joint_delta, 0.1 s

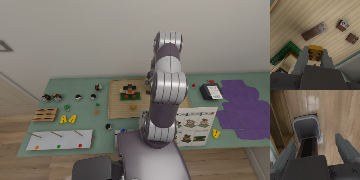R joints -5 -5 39 121 0 24 5, 307 -166 239, 0 0 -100, 0 -100 0, 94. L joints 75 26 44 86 2 24 -45, 161 553 138, 1 1 -100, 52 -86 0, 31. Torso joints 804. Base. Head 81 57. Camera -48 71 867, 9 54 -84, 99 -16 0

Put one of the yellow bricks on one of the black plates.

R500500500500500499501500 L582482494512493515245490 B500500500 E499500
